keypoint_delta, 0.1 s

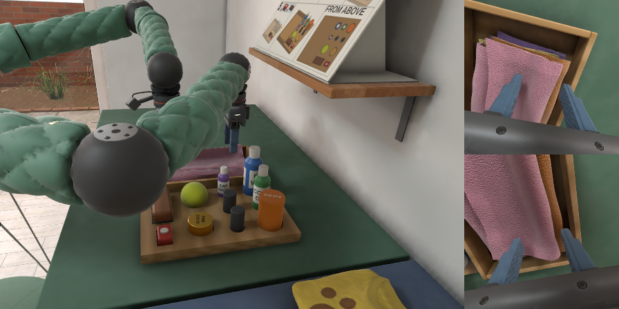R 12 375 835, 0 100 0, -24 0 97, 52. L -158 374 793, 0 100 0, -25 0 97, 52. Base. Camera 460, 2 44 90, 100 -4 0

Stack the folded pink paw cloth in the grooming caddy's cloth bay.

R500488501500499500500499500 L500488500499499501499499501 B500500500
